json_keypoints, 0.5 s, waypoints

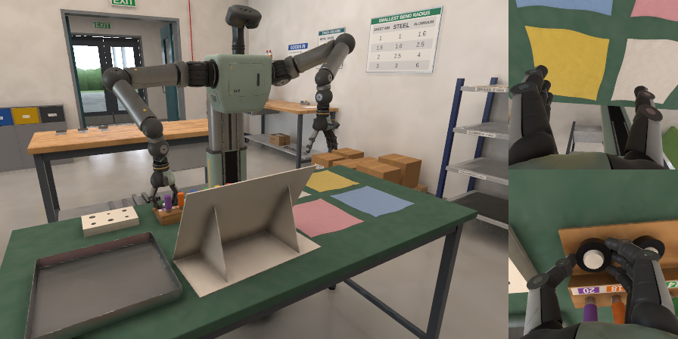R 330 -488 30, 1 3 -100, 0 100 3, 50, tips 0 -33 145, 23 26 147, 0 34 146, -23 26 147. L 427 228 195, 0 0 -100, 0 -100 0, 126, tips 0 76 145, 23 -74 147, 0 -74 147, -23 -74 147. Base. Camera 1500 -772 537, -82 49 -30, 51 86 0
{"right": {"points": [328.4, -491.3, 150.2, 329.9, -522.5, 29.2, 330.0, -453.0, 31.2], "thumb": [0.0, -33.2, 144.9], "index": [23.0, 26.0, 146.7], "middle": [0.0, 34.0, 146.4], "ring": [-23.0, 25.6, 146.8]}, "left": {"points": [427.3, 227.7, 315.4, 427.0, 154.7, 195.3, 427.0, 300.8, 195.5], "thumb": [0.0, 75.7, 144.9], "index": [23.0, -74.0, 146.6], "middle": [0.0, -74.0, 146.6], "ring": [-23.0, -74.0, 146.6]}, "base": [0.0, 0.0, 0.000]}

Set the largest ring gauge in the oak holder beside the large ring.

{"right": {"points": [328.7, -491.3, 149.8, 330.2, -524.6, 28.8, 330.4, -451.0, 30.9], "thumb": [0.0, -35.4, 145.1], "index": [23.0, 28.2, 146.9], "middle": [0.0, 36.1, 146.4], "ring": [-23.0, 27.6, 146.9]}, "left": {"points": [427.2, 227.8, 315.3, 427.0, 154.8, 195.4, 426.9, 300.9, 195.3]}, "base": [-0.1, 0.0, 0.000]}
